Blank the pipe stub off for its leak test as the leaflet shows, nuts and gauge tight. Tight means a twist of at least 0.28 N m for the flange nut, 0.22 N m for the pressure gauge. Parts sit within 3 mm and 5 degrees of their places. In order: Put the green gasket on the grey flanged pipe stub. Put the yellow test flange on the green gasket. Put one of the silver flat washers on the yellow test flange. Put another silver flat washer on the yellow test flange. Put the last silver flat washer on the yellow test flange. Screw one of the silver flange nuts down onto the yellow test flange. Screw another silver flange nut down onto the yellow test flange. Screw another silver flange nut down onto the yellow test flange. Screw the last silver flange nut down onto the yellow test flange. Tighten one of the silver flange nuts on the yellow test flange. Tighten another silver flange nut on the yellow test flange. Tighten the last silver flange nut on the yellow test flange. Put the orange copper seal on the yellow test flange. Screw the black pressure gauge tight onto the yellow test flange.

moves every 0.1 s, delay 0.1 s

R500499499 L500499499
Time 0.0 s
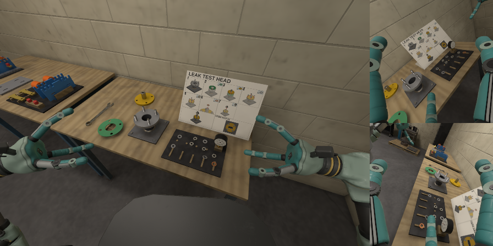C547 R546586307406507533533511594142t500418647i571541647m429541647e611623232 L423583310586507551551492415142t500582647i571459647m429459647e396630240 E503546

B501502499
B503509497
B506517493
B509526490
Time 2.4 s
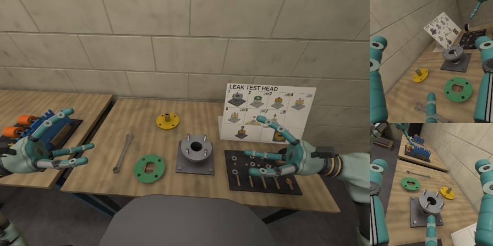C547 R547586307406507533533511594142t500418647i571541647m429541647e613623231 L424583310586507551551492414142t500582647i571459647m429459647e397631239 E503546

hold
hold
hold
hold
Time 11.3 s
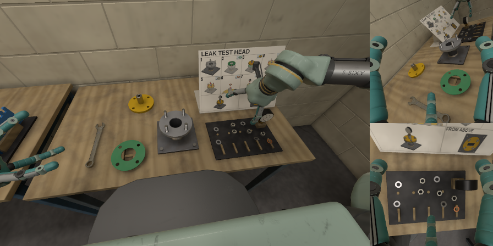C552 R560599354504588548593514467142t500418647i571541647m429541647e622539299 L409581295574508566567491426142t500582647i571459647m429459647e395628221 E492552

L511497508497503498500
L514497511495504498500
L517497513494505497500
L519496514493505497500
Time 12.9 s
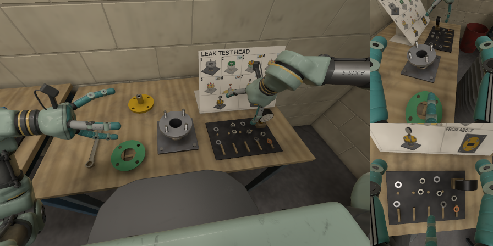C552 R560599354504588548593514467142t500418647i571541647m429541647e622539299 L450579315587536534549447431142t500582647i571459647m429459647e387615258 E492552

L535505504483499509500e492473533
R500498498 L533507502483497510500e493472532
L529510501484495511500e493469529
L525513499484493512500e493469527
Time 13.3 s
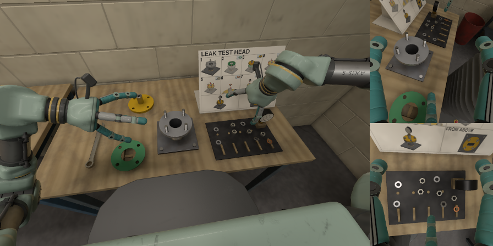C552 R560599354504588548593514467142t500418647i571541647m429541647e622539299 L462582317580554526558440445142t500582647i571459647m429459647e384605270 E492552

R500499499 L521515498485492512500e493467525
L517516498486490512500e493466523
L512518498487488513500e493465521
L507519498488487513500e493465518
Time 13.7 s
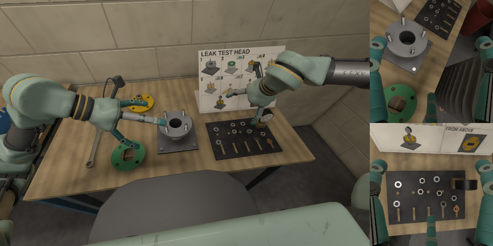C552 R560599354504588548593514467142t500418647i571541647m429541647e622539298 L469589317567570524573442464142t500582647i571459647m429459647e381592278 E492552

L502520498489485513500e493465516
L498520498490484512500e493465513
L493520499492483512500e494466511
L489519499493483512500e495466510
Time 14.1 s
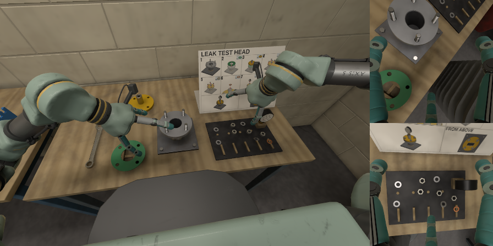C552 R560599354504588548593514467142t500418647i571541647m429541647e622539298 L468597317550583525586451488142t500582647i571459647m429459647e378580283 E492552

L486519499494482511500e493467507
L483518499495482510500e494468505
L480516500496482509500e493469502
L478514500498482509500e496471502
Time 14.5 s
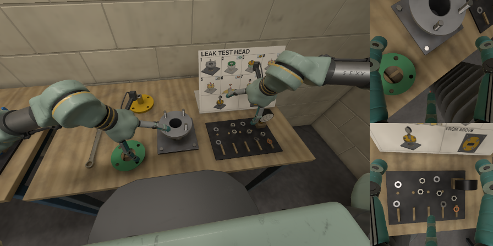C552 R560599354504588548593514467142t500418647i571541647m429541647e622539298 L462605317533590529592463511142t500582647i571459647m429459647e376568285 E492552

L477513499498482508500e494471500
L476511499499483507500e494474498
L476510499499483506500e496475498
L477508499500484506500e498479499
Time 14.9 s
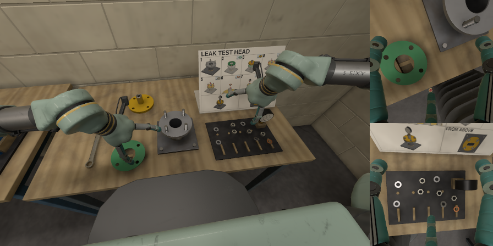C552 R560599354504588548593514467142t500418647i571541647m429541647e622539298 L453609317518593532590472532142t500582647i571459647m429459647e374558285 E492552

L477507499500485506500e498480499
L478506499501487505500e497483497
L480505499501488504500e495484496
L482503498501489503500e496487496
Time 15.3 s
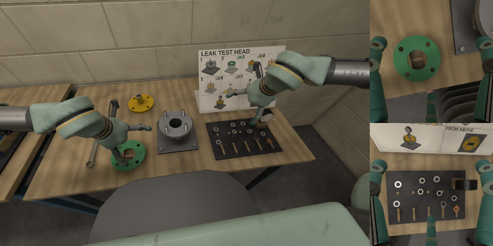C552 R560599354504588548593514467142t500418647i571541647m429541647e622539298 L446612317507594535586477546142t500582647i571459647m429459647e373552284 E492552

L484502498501491502500e498489496
L486502498501492502500e498489497
L489501498501494502500e498490498
L492500498500495502500
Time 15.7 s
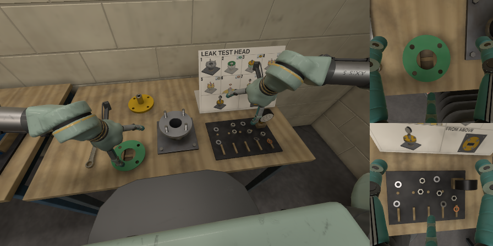C552 R560599354504588548593514467142t500418647i571541647m429541647e622539298 L439614317499593537580478556142t500582647i571459647m429459647e372547282 E492552

L495500498500497501500
hold
hold
hold
hold
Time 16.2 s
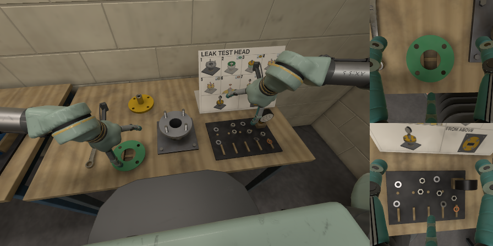C552 R560599354504588548593514467142t500418647i571541647m429541647e622539298 L438614317498593536578479558142t500582647i571459647m429459647e372546282 E492552

hold
L500498499
L500498498
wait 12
L499505499496500500500
L500513499490500499500
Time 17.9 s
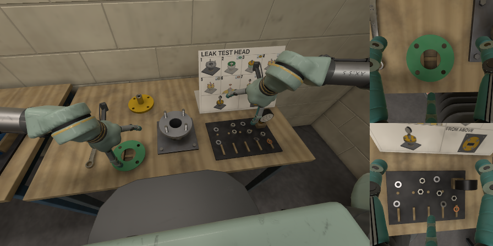C552 R560599354504588548593514467142t500418647i571541647m429541647e622539298 L438614316498593536578479558142t500582647i571459647m429459647e372546282 E492552

L500521500484500499500
L500525501481500499500
L500526501481500499500
L500525500483500499500
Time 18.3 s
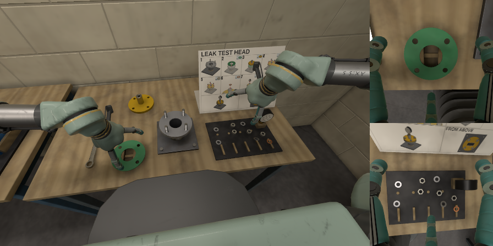C552 R560599354504588548593514467142t500418647i571541647m429541647e622539299 L438622316499599517578490562142t500582647i571459647m429459647e374550285 E492552

L500522499487500499500
L500519499491500499500
L500518499
L500518499
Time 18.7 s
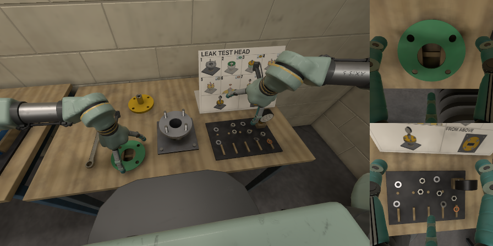C552 R560599354504588548593514467142t500418647i571541647m429541647e622539298 L438630316500600501578499562142t500582647i571459647m429459647e376555287 E492552

L500518499500500500500
L500517499
L500511499
hold
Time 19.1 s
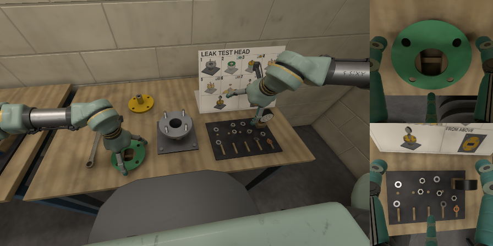C552 R560599354504588548593514467142t500418647i571541647m429541647e622539298 L438637316500600500578500562142t500582647i571459647m429459647e377559288 E492552

L499500499
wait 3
Lt500496500i496502500m504502500
Lt500495500
Lt500495500i496502500m504502500
Lt500496500i496502500m504502500
Li496502500m504502500
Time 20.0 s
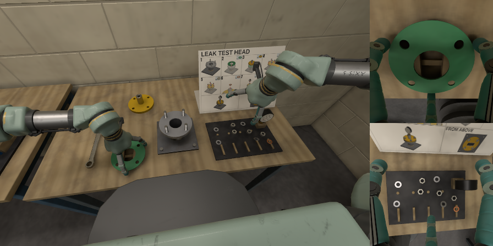C552 R560599354504588548593514467142t500418647i571541647m429541647e622539298 L438638316500600501578500562138t500577647i566462647m434461647e377559288 E492552

Lt500498501i495503502m505503502
Lt500493503i489506504m511507504
Lt500488503i484509504m516510504
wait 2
L500491499
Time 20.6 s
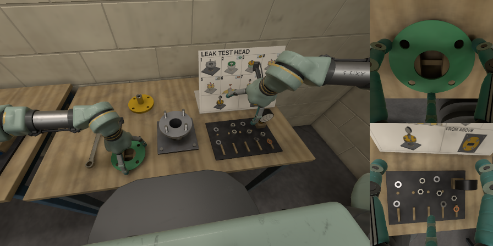C552 R560599354504588548593514467142t500418647i571541647m429541647e622539298 L438638316500600501578500562134t500576647i564463647m435462647e377559288 E492552

L501481499
L508469503502500500500
L516460507506500500500
L527455512511500500500
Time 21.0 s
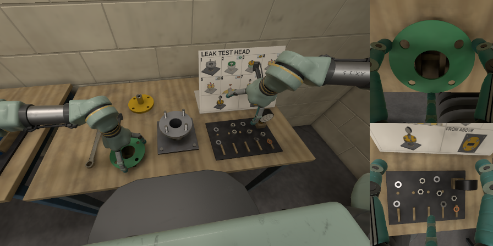C552 R560599354504588548593514467142t500418647i571541647m429541647e622539298 L441629317500600503578498562134t500576647i564463647m435462647e378554289 E492552

L534453516514500499500
L539454519515500498500e524473521
L541455521515500497500
L544462523511500496500
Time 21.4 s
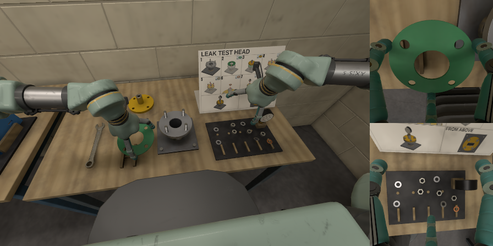C552 R560599354504588548593514467142t500418647i571541647m429541647e622539298 L454612325502598521578485561134t500576647i564463647m435462647e385544296 E492552

L548469525505500496500
L552481528496500498500
L554490529488500500500i486509503
L552496529483500502500
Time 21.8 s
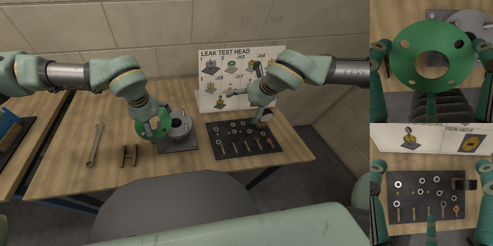C552 R560599354504588548593514467142t500418647i571541647m429541647e622539298 L472604335504598520577484561134t500576647i564463647m435462647e402540307 E492552

L546498526482500504500
L534504519487500503500
L522508511492500502500
L510508504
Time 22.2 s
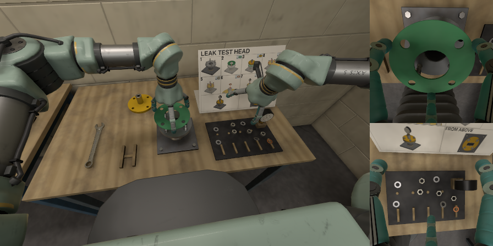C552 R560599353504588548593514467142t500418647i571541647m429541647e621539298 L486605342500600501578499563134t500576647i565463647m435463647e421540314 E492552

hold
hold
L499499499m514510504
hold
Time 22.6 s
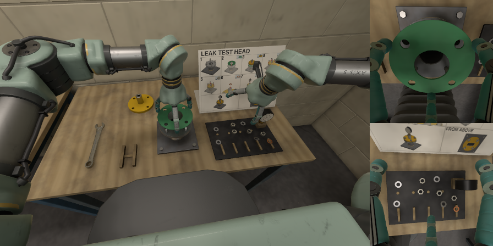C552 R560599354504588548593514467142t500418647i571541647m429541647e622539298 L487607343500600500578500563134t500576647i565463647m435463647e423540314 E492552

hold
L499500499
L498501499500501500500
L497502499
